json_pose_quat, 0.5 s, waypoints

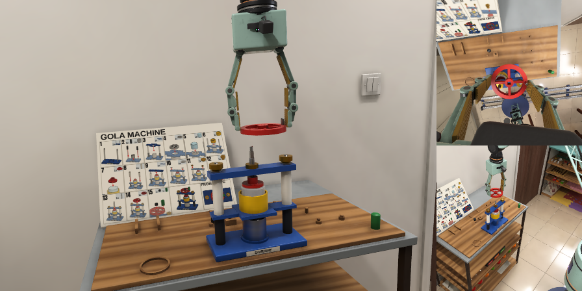R 807 -155 1185, 0 -2 -100, -46 -89 2, 108. Base. Camera 144 268 1270, 90 -41 -18, -42 -90 -6
{"arm": {"position": [0.807, -0.155, 1.185], "rotation": [0.010, 0.972, -0.235, 0.004], "gripper": 0.108}, "base": [0.000, 0.000, 0.000]}

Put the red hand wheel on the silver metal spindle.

{"arm": {"position": [0.780, -0.107, 1.187], "rotation": [0.002, 0.983, -0.184, -0.001], "gripper": 0.098}}
